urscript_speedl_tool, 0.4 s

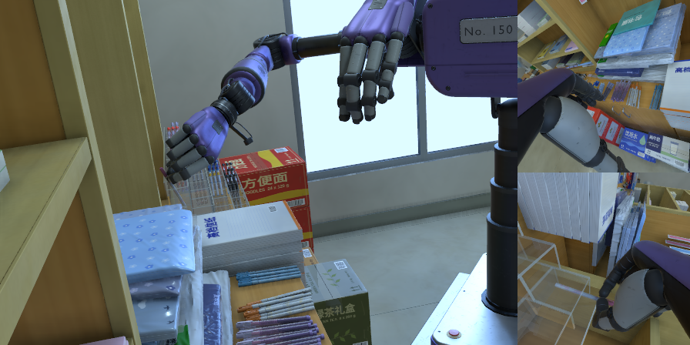R -326 495 1532, -86 49 -14, 16 0 -99, 0, tips 28 67 197, 32 94 198, 11 79 109, -18 75 98, -39 73 89. L 215 272 1227, 0 100 0, 58 0 81, 168, tips 26 19 216, 37 -182 218, 7 -183 219, -22 -184 213, -49 -181 180. Camera 1451, -4 32 95, 99 12 0

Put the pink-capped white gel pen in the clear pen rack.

speedl(in_tool([0.032, 0.003, 0.019, 0.00, 0.02, 0.00]), a=5) # right
rq_move(255) # right
set_thumb([0.000, 0.000, 0.000]) # right
set_index([0.000, 0.000, 0.000]) # right
set_middle([0.000, 0.000, 0.000]) # right
set_ring([0.000, 0.000, 0.000]) # right
set_little([0.000, 0.000, 0.000]) # right
speedl(in_tool([0.000, 0.000, 0.000, 0.00, 0.00, 0.00]), a=5) # left
rq_move(0) # left
set_thumb([0.000, 0.000, 0.000]) # left
set_index([0.000, 0.000, 0.000]) # left
set_middle([0.000, 0.000, 0.000]) # left
set_ring([0.000, 0.000, 0.000]) # left
set_little([0.000, 0.000, 0.000]) # left
